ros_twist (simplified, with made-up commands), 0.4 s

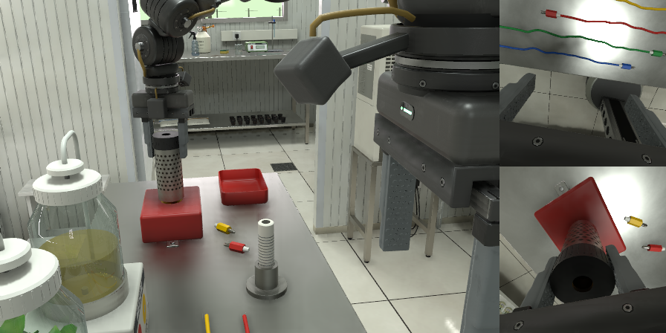R 671 -255 1046, 0 -1 -100, -98 22 0, 56. L 435 414 1160, 0 0 -100, 0 -100 0, 110. Base. Camera 559 657 1323, -6 -94 -33, -100 7 -2

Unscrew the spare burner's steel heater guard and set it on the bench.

right_twist: {linear: {x: 0.000, y: 0.000, z: 0.006}, angular: {x: 0.02, y: 0.01, z: 1.56}}
right_gripper: {position: 0.046}
left_twist: {linear: {x: 0.000, y: 0.000, z: 0.000}, angular: {x: 0.00, y: 0.00, z: 0.00}}
left_gripper: {position: 0.110}
cmd_vel: {linear: {x: 0.000, y: 0.000}, angular: {z: 0.000}}
